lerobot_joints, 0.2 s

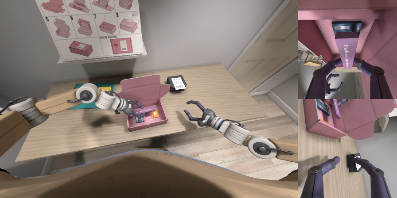R joints 27 68 -91 118 30 -8 70, 368 -226 963, 73 57 -38, 53 -12 84, 36, tips 0 -27 146, 0 26 146. L joints 50 33 -74 104 -47 -19 -29, 362 38 933, 17 -63 -76, 97 26 0, 25, tips 0 22 146, 0 -20 146. Torso joints 614. Base. Head 0 56. Camera 87 -2 1471, 56 0 -83, 0 -100 0
{"right_j1.pos": 27.1, "right_j2.pos": 68.1, "right_j3.pos": -91.3, "right_j4.pos": 118.5, "right_j5.pos": 30.4, "right_j6.pos": -8.2, "right_j7.pos": 70.5, "right_grip.pos": 28, "right_thumb_x.pos": 0.0, "right_thumb_y.pos": -26.9, "right_thumb_z.pos": 146.0, "right_index_x.pos": 0.0, "right_index_y.pos": 25.6, "right_index_z.pos": 146.5, "left_j1.pos": 50.2, "left_j2.pos": 33.1, "left_j3.pos": -73.8, "left_j4.pos": 104.2, "left_j5.pos": -47.2, "left_j6.pos": -19.5, "left_j7.pos": -29.1, "left_grip.pos": 20, "left_thumb_x.pos": 0.0, "left_thumb_y.pos": 21.9, "left_thumb_z.pos": 146.2, "left_index_x.pos": 0.0, "left_index_y.pos": -19.7, "left_index_z.pos": 146.2, "t1.pos": 614.2, "forward.pos": 0.0, "left.pos": 0.0, "turn_left.pos": 0.0, "pan.pos": 0.1, "tilt.pos": 56.0}

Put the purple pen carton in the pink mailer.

{"right_j1.pos": 27.1, "right_j2.pos": 68.2, "right_j3.pos": -91.3, "right_j4.pos": 118.5, "right_j5.pos": 30.5, "right_j6.pos": -8.2, "right_j7.pos": 70.4, "right_grip.pos": 28, "right_thumb_x.pos": 0.0, "right_thumb_y.pos": -27.2, "right_thumb_z.pos": 146.1, "right_index_x.pos": 0.0, "right_index_y.pos": 25.8, "right_index_z.pos": 146.5, "left_j1.pos": 46.7, "left_j2.pos": 30.9, "left_j3.pos": -75.8, "left_j4.pos": 97.2, "left_j5.pos": -41.9, "left_j6.pos": -18.1, "left_j7.pos": -36.6, "left_grip.pos": 8, "left_thumb_x.pos": 0.0, "left_thumb_y.pos": 15.0, "left_thumb_z.pos": 144.2, "left_index_x.pos": 0.0, "left_index_y.pos": -9.4, "left_index_z.pos": 142.9, "t1.pos": 614.2, "forward.pos": 0.0, "left.pos": -0.1, "turn_left.pos": 0.0, "pan.pos": 0.2, "tilt.pos": 56.0}
